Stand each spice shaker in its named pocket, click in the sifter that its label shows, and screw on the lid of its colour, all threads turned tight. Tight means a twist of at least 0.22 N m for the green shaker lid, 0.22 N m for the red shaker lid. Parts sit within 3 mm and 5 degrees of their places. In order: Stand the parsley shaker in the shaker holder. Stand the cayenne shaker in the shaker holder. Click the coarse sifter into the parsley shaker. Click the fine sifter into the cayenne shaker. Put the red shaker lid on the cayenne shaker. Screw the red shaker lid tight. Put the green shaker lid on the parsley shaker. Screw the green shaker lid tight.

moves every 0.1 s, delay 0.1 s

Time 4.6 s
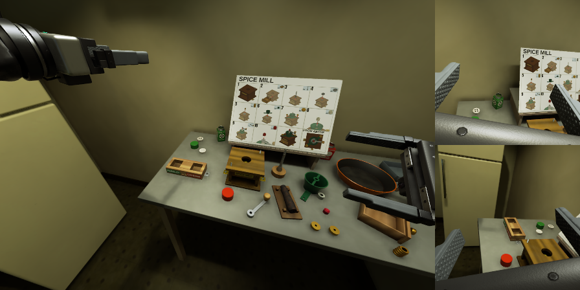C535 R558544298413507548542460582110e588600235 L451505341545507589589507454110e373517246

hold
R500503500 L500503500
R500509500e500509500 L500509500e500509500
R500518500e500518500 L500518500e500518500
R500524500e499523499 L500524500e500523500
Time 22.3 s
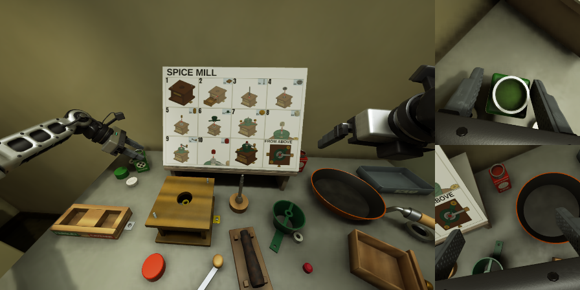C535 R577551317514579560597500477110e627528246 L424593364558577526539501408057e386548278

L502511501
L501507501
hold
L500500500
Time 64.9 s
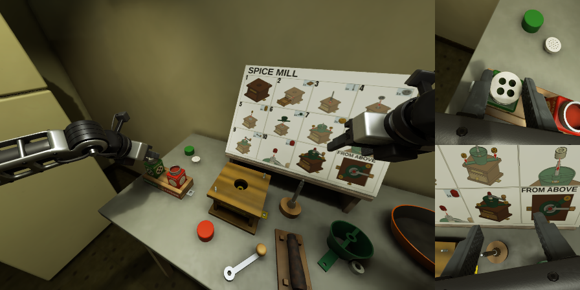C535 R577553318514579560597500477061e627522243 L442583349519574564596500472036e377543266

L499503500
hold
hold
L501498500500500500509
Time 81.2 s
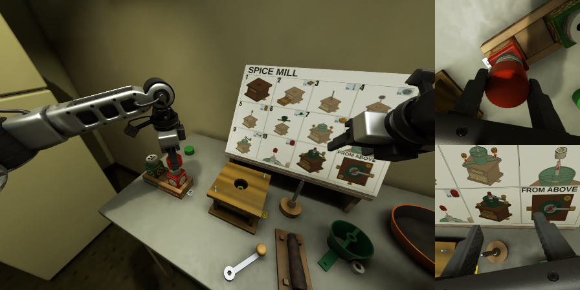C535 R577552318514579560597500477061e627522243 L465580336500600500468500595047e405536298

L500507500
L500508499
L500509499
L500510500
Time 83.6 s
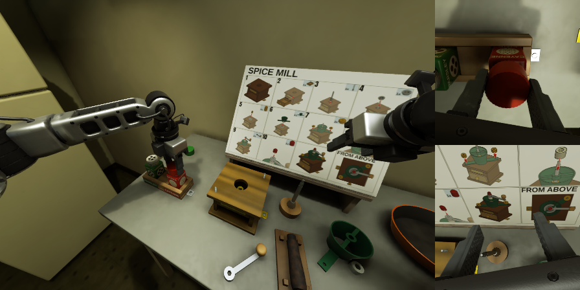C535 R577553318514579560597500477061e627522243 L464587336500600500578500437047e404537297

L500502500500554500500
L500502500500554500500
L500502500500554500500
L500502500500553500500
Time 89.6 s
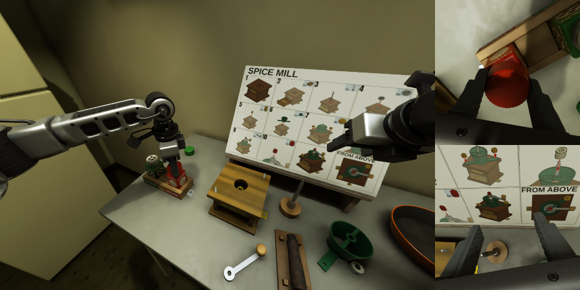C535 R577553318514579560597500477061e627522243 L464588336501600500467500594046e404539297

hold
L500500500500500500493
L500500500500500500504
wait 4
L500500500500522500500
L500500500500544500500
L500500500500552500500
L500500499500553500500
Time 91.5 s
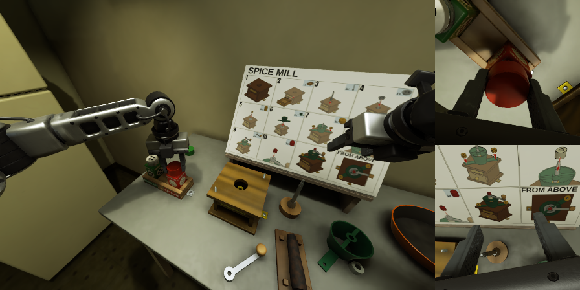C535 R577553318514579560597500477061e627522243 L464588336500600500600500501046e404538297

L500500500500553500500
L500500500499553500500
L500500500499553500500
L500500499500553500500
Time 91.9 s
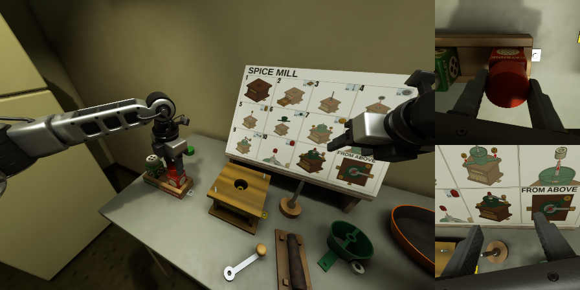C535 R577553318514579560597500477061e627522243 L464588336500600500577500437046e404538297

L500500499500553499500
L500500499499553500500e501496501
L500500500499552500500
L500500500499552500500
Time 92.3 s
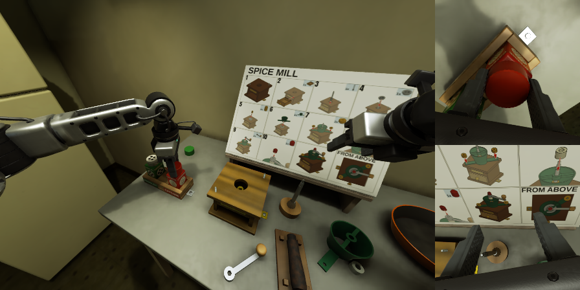C535 R577553318514579560597500477061e627522243 L464588336500600500500500400046e404537297

L500500500500553500500
L500500499500553500500
L500500499500553500500
L500501500499553500500
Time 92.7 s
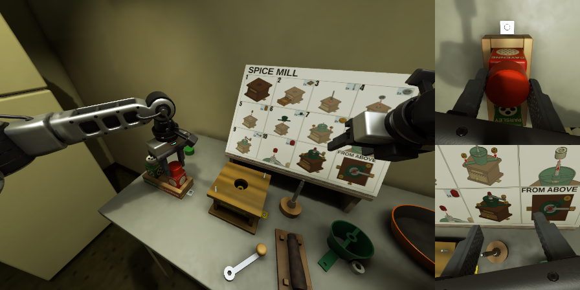C535 R577552318514579560597500477061e627522243 L464587336500600501429500430046e404537297

L500501500499553500500
L500500500500553500500
L500500500500553500500e500497500
L500500500500553500500
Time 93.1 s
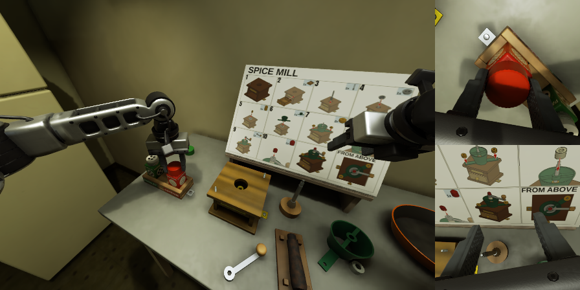C535 R577552318514579560597500477061e627522243 L464588336500600500400500501046e404537297

L500500500500553500500
L500501499500549500500
L500500500500531500500
hold
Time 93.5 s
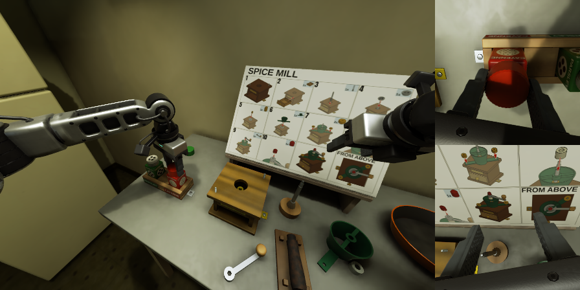C535 R577553318514579560597500477061e627522243 L464588336500600500429500570046e404537297

L500500500500502500500
hold
hold
L500500500500500500510
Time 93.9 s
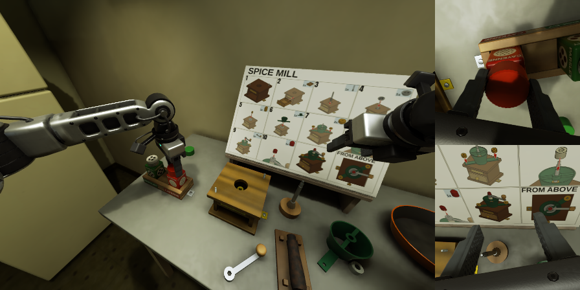C535 R577553318514579560597500477061e627522243 L464588336500600500436500577046e404537297

hold
hold
hold
L500500500500496500500
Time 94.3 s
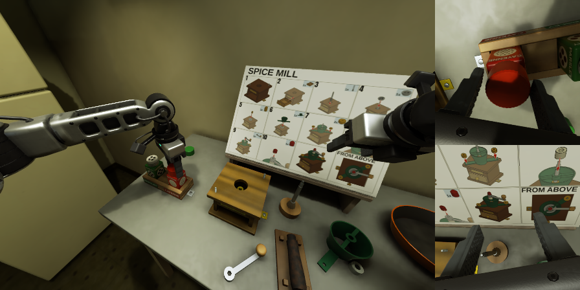C535 R577553318514579560597500477061e627522243 L464588336500600500437500577056e404537297

L500500500500477500500
L500500500500457500500
L500500500500448500500
L500500500500446500500e501497501
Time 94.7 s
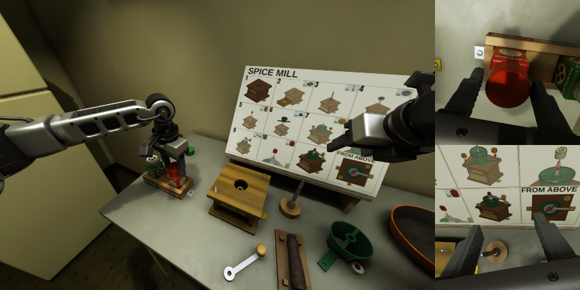C535 R577553318514579560597500477061e627522243 L464588336500600501415500552056e404537297

L500500500500445500500
L500499500500445500500
L500499500500446500500
L500500500500450500500
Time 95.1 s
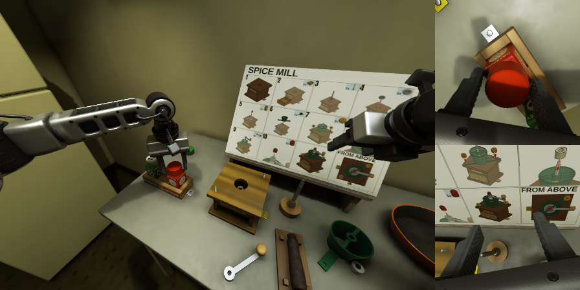C535 R577552318514579560597500477061e627522243 L464588336500600501403500474056e404536297

L500501500500468500500
hold
hold
L500500499500500500484
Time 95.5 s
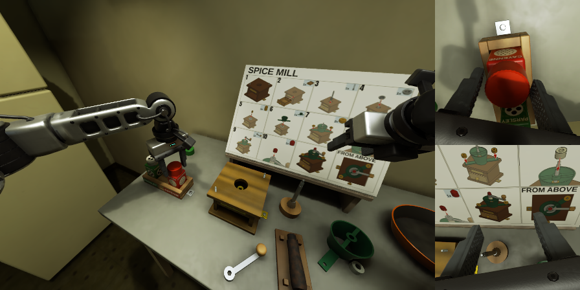C535 R577552318514579560597500477061e627522243 L464588336499600500427500432056e404537297

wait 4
L500500500500500500494
hold
hold
L500500501500522500500
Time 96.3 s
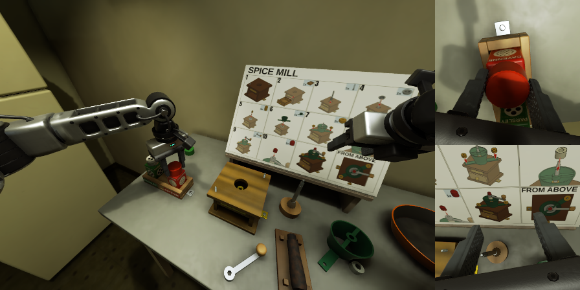C535 R577553318514579560597500477061e627522243 L464588336499600500427500432046e404537297

L500500501500545500500
L500500500500553500500
L500500500500550500500
L500500500500532500500
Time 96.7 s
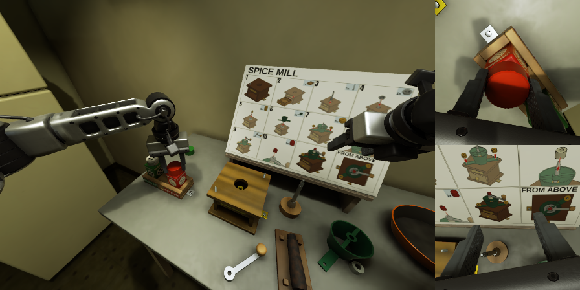C535 R577553318514579560597500477061e627522243 L464588336500600501401500487046e404537297

hold
hold
hold
L500500500500523500500
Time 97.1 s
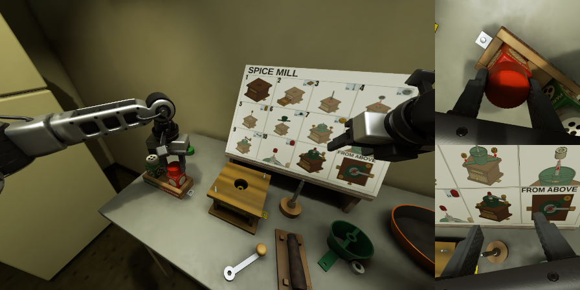C535 R577552318514579560597500477061e627522243 L464588336500600501400500506046e404537297

L500500500500545500500
L501500500500553500500e500497500
L501500500499550500500
L501500499499531500500
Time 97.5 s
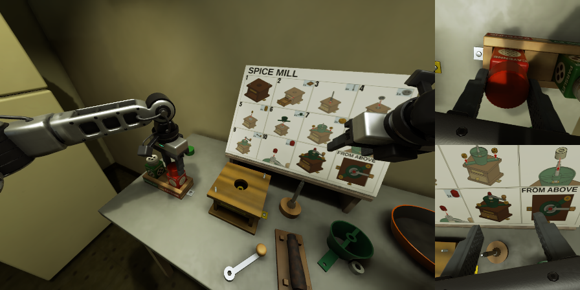C535 R577553318514579560597500477061e627522243 L464589336500600501422499563046e404537297

L501500499500511499500
hold
hold
L501500499499500500510
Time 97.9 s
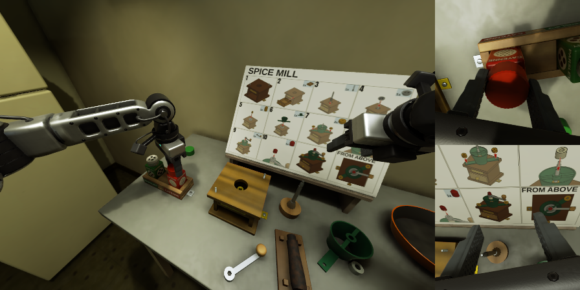C535 R577553318514579560597500477061e627522243 L464589336500600501435499576046e404537297

hold
hold
L500500500500500499500
L500500500500496499500
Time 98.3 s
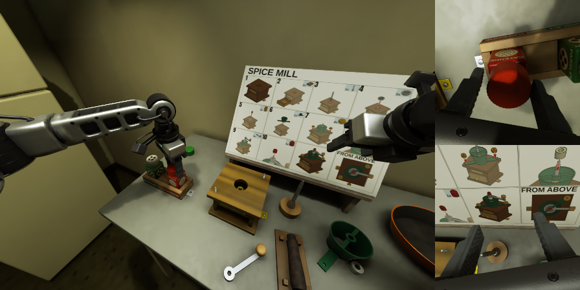C535 R577553318514579560597500477061e627522243 L464589336500600500435500576056e404537297

L500500500500477500500
L500500500500457500500
L500500500500448500500
L499500500500446500500
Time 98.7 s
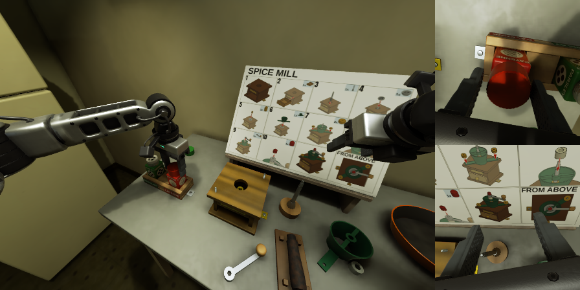C535 R577553318514579560597500477061e627522243 L465589336500600500409500542056e404537297

L499500501500446500500e501498501
L500500500500446500500
L500499500500445500500
L500499500500449500500
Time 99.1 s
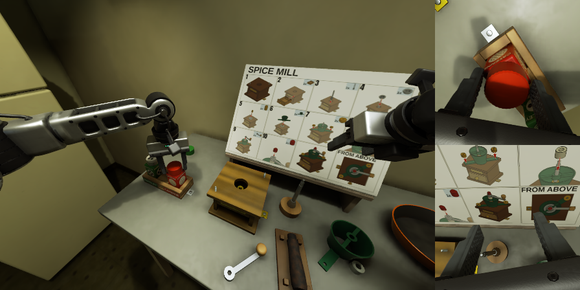C535 R577552318514579560597500477061e627522243 L464588336500600500407500463056e404536297

L500500500500468500500
hold
hold
L500501500500500500484
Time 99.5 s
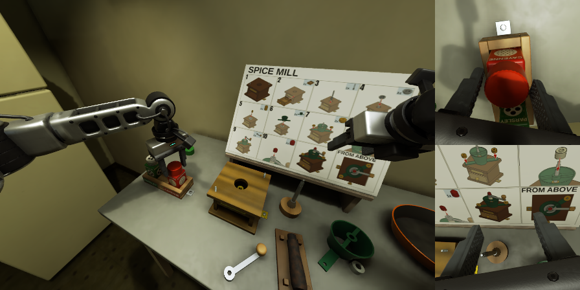C535 R577552318514579560597500477061e627521243 L464588336500600500428500431056e404537297

hold
hold
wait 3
L500500500500523500500
L500500500500545500500
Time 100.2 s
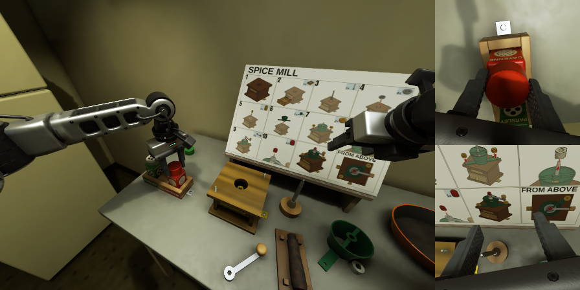C535 R577552318514579560597500477061e627522243 L464588336500600500428500431046e404537297

L500500500500553500500
L500500500500550500500
L500500500500534500500
L500500499499515500500
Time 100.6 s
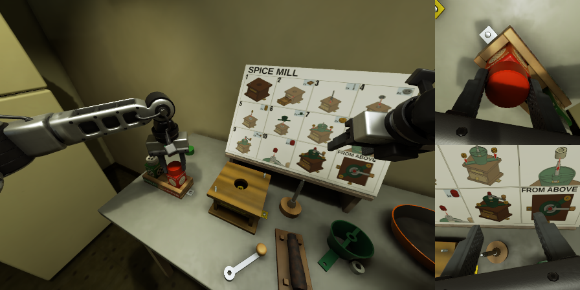C535 R577552318514579560597500477061e627522243 L464588336500600501402500483047e404537297

L500500499500505500493
L500500499500503500504
hold
hold
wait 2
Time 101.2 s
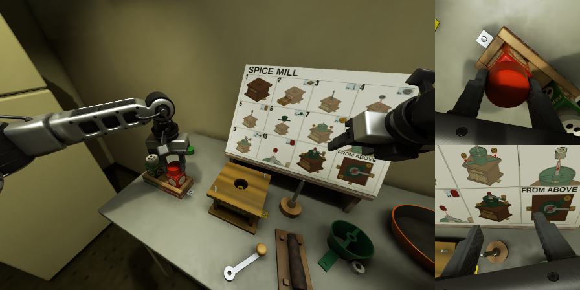C535 R577552318514579560597500477061e627522243 L464588336500600500400500501046e404537297

L500500499500503500516
hold
hold
L500500501
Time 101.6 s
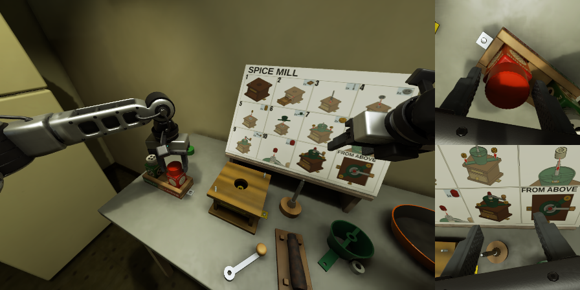C535 R577552318514579560597500477061e627522243 L464588336500600500400500504062e404537297

L500496501
L500489500
L500481500
L500475500e501485500
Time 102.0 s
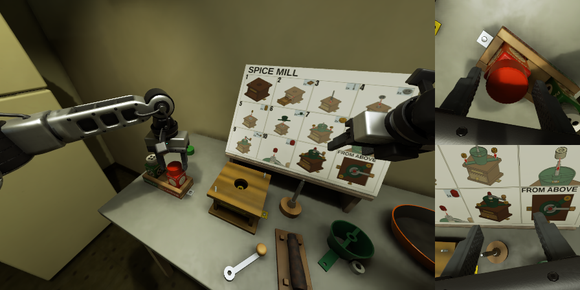C535 R577552318514579560597500477061e627522243 L464586336500600500400500504062e404536297

L500475500
L500481500
L500489500
hold
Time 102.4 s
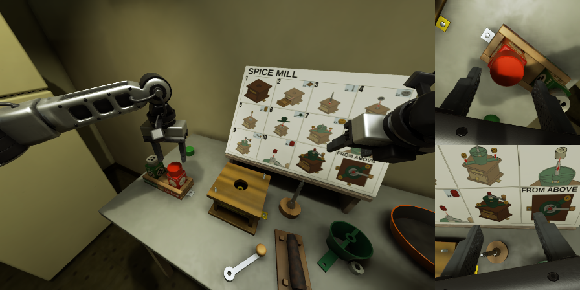C535 R577553318514579560597500477061e627522243 L464576336500600501400500504062e404532297

hold
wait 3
L501501500
hold
hold
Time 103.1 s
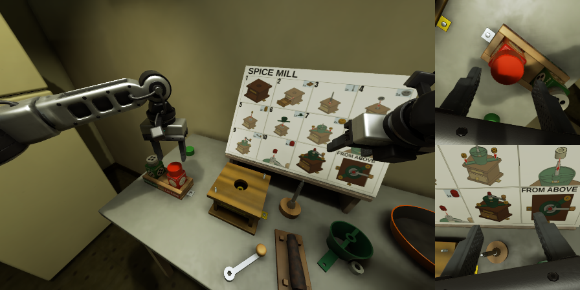C535 R577553318514579560597500477061e627522243 L464576336500600500400500504062e404531297

hold
B501500495
B504500481
R501500500 L501500501 B508500463
B512499449
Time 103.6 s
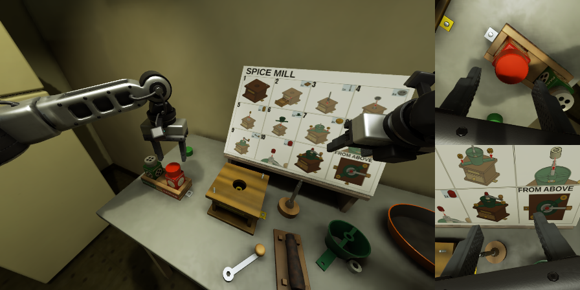C535 R577553318514579560597500477061e627522243 L465576336500600500400500504062e405531297

B514499441
R501500499 L501500500 B513499442
R500500499 B511500450
B507500465
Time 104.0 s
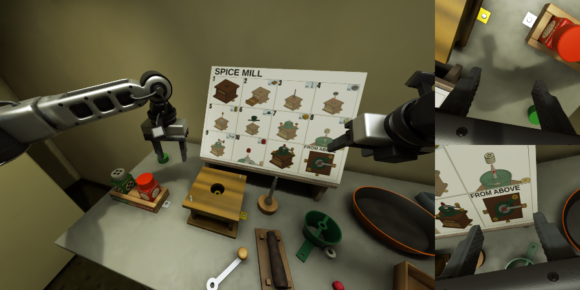C536 R577553318514579560597500477061e627522242 L465576336500600500400500504062e405531297

L498500500 B503500484
R498500501
hold
R500500500
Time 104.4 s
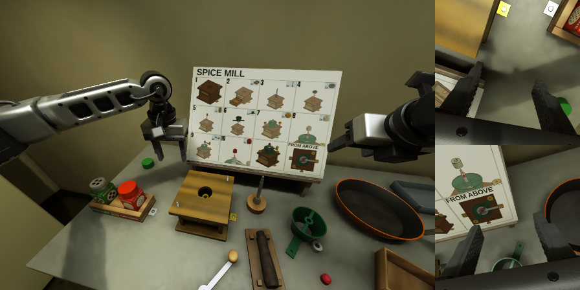C535 R577553318514579560597500477061e627522243 L464576336500600500400500504062e405531297

L500500500
hold
hold
L496496503500490500511
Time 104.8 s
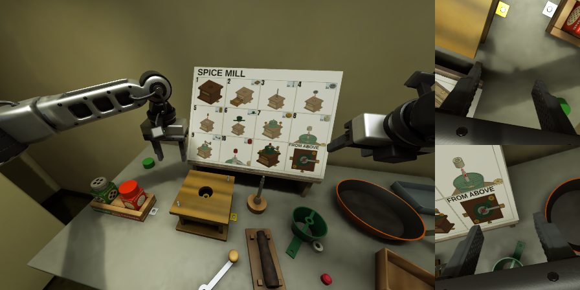C535 R577553318514579560597500477061e627522243 L464576336500600500400500504062e404531297

L491492507500478500500
L486489511500466500500
L483488514500458500500
L481488516500454500500
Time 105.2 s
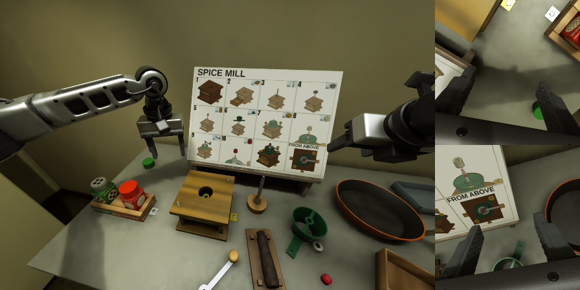C535 R577553318514579560597500477061e627522243 L462574338500600500402500482073e404530297

L480490516500453500500
L479492516500453500500
L479494516500453500500
L479496517500453500500
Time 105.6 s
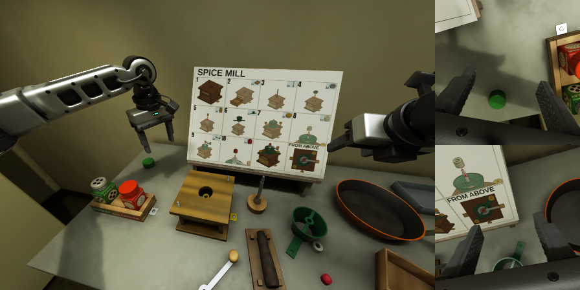C535 R577553318514579560597500477061e627522243 L452569346500600500442500418073e403529296

L478497517500453501500
L478500517500453501500
L480503516500453500500e501497501
L481507515500453500500
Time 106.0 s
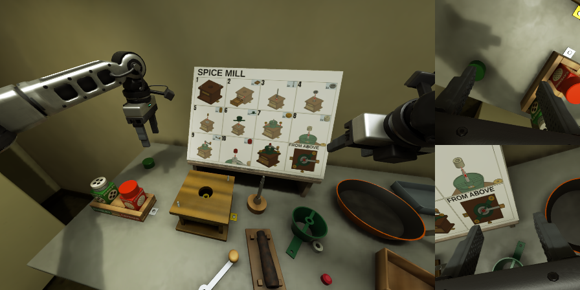C535 R577553318514579560597500477061e627522243 L443567353500600500510500400073e403528296

L482509514501453500500
L484513513500453501500
L486515512500453501500
L488519510500453500500
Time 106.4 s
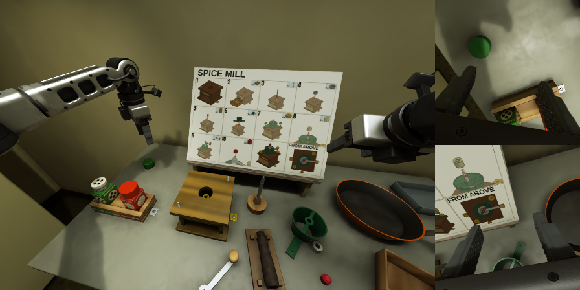C535 R577554318514579560597500477061e627522243 L435572359500600499572499431073e403529296

L489522508501453500500
L490524508501453500500
L491526507500453500500
L492527507500453500500
